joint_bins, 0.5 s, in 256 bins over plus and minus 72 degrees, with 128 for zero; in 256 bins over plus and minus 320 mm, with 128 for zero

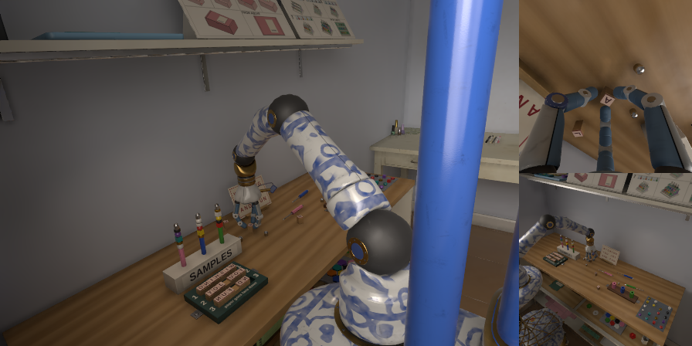R joints 21 49 -1 76 1 55 -135, 590 -202 31, 1 0 -100, -40 92 0, 28, tips 0 -22 147, 19 11 146, -20 11 147. Torso joints 478. Base. Camera -125 484 546, 65 -69 -32, -74 -66 -9

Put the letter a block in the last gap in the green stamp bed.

128 128 128 128 128 128 128 0 128 131 126 124 126 126 132 126 126 128 128 128 128
